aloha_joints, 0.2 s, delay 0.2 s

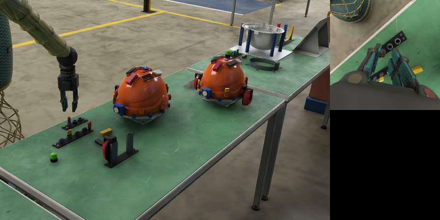R joints 141 41 20 132 -78 -45 -28, 545 -266 97, 0 0 -100, 100 0 0, 29. Torso joints 586. Base. Camera 949 -1878 875, 1 90 -43, 100 1 5
[2.455, 0.723, 0.346, 2.295, -1.354, -0.789, -0.492, 0.26, 0.586, 0.000, 0.000, 0.000]

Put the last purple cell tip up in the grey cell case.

[2.449, 0.724, 0.345, 2.296, -1.355, -0.792, -0.496, 0.26, 0.587, 0.000, 0.000, 0.000]
